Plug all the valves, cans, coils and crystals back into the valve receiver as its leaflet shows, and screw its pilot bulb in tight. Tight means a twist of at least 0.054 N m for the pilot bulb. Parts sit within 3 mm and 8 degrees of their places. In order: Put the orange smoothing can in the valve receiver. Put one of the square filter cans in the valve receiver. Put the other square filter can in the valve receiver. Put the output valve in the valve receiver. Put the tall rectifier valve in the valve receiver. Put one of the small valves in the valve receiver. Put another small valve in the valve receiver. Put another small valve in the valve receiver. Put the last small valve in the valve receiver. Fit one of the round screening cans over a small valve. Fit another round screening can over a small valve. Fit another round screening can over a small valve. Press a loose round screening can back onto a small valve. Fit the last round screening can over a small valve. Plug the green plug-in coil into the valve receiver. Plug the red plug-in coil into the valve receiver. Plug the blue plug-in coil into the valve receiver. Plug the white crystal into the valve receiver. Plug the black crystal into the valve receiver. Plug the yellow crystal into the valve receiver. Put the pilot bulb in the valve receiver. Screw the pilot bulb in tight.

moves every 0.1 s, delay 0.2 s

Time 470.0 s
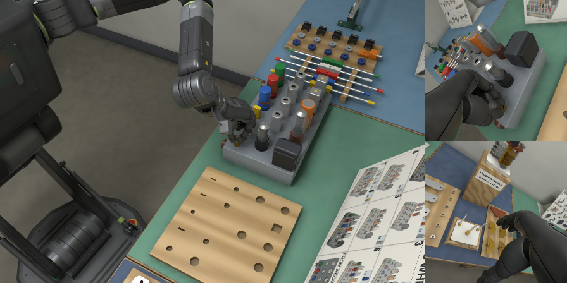C550 R419641275500600500572500431096t515488623i521606624m504606625r487607622l472604602e326616281 L515685406500600500411500454000t509464625i524449625m507456572r490459564l478459558e487613470

Lt508507499i492493500
Lt512506500i488494500
Lt511503500i491498500
Lt506496499i496505499
Lt503489498i500511498
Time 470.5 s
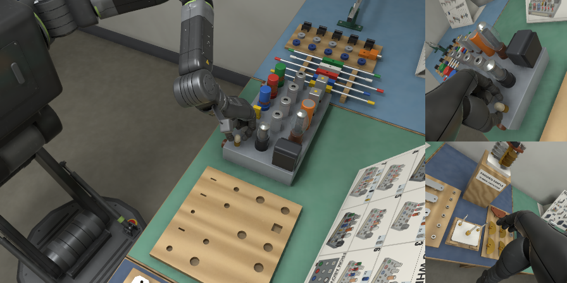C550 R419641276500600500572500431096t515488623i521606624m504606625r487607622l472604602e327616281 L515685407500600500411500454009t512471624i518437625m507456572r490459564l478459558e487612471

Lt501486497i502514497
Lt498488498i502512497
hold
Lt497488497i502512496
Li503512496
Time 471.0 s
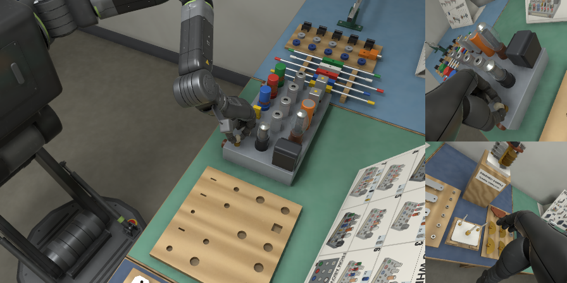C550 R419641276500600500572500431096t515488623i521606624m504606625r487607622l472604602e326616281 L515685407500600500411500454003t515466624i516442625m507456572r490459564l478459558e487612470

Lt497487497i503513496
Li503513496
Lt497486497i502513496
Li502513496
Lt498486497
Lt492498499i503499500
